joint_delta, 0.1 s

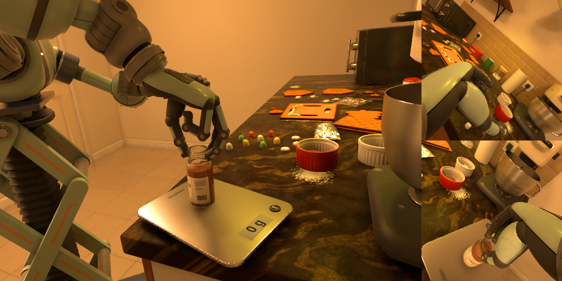R joints 25 121 -43 126 66 -42 72, 390 -532 120, 1 1 -100, 85 -52 0, 25, tips 15 23 124, 24 62 125, 5 63 126, -10 43 55. L joints 58 9 -81 114 -13 -65 149, 481 -218 168, 26 -94 -20, -97 -25 -7, 75, tips 15 -1 124, 21 -92 126, 3 -91 125, -13 -92 122. Torso joints 417. Camera 269 -941 281, 31 89 -33, 93 -36 -9

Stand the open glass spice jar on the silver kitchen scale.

R499497497500492501505485t503528491i497486495m500486494r500500500 L500500500500500500500501t500499500i500500500m500500500r500500500
